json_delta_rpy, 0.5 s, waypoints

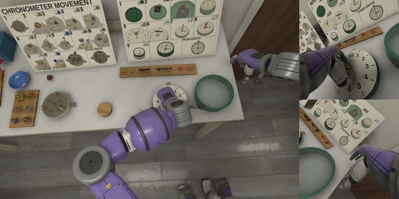R 561 -199 103, 0 0 -100, 99 13 0, 56, tips 15 -2 125, 15 95 125, 6 44 74, -10 40 66. L 533 97 25, 1 0 -100, -99 -16 -1, 7, tips 17 -30 106, 18 -61 108, 6 -44 74, -10 -40 66. Base. Camera 300 179 777, 33 0 -94, -24 -97 -8

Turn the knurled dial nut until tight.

{"right": {"position": {"x": 0.2, "y": -0.1, "z": -0.6}, "index": {"index_x": 0.1, "index_y": 0.8, "index_z": 0.0}, "middle": {"middle_x": 0.0, "middle_y": 0.1, "middle_z": -0.6}, "ring": {"ring_x": 0.0, "ring_y": 0.0, "ring_z": 0.1}}, "left": {"position": {"x": 1.4, "y": -0.7, "z": -1.6}, "rotation": {"roll": 0.1, "pitch": 0.1, "yaw": -18.9}, "grip": 0.03, "thumb": {"thumb_x": 0.0, "thumb_y": -3.1, "thumb_z": -1.4}, "index": {"index_x": -0.1, "index_y": 4.4, "index_z": -1.9}, "middle": {"middle_x": 0.0, "middle_y": 0.0, "middle_z": -3.0}, "ring": {"ring_x": 0.0, "ring_y": 0.0, "ring_z": -4.1}}, "base": {"forward": 0.1, "left": 0.0, "turn_left": 0.0}}
